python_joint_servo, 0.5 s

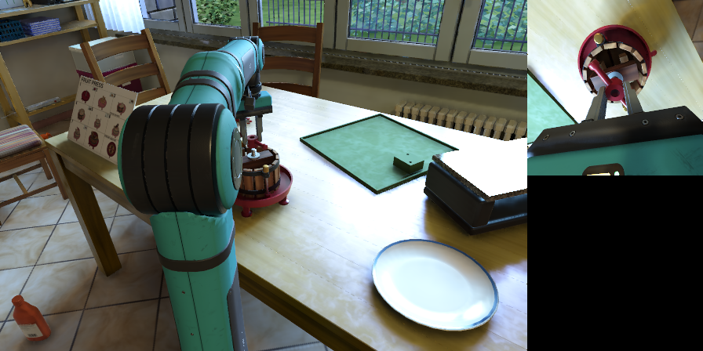R joints -52 -1 98 0 82 -22, 425 464 981, 0 0 -100, -96 28 0, 29. Camera -28 -317 1431, 44 72 -54, 83 -56 -6
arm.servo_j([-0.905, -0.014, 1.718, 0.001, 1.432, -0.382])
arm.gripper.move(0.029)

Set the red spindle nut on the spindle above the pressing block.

arm.servo_j([-0.904, -0.012, 1.739, 0.000, 1.410, -0.366])
arm.gripper.move(0.020)
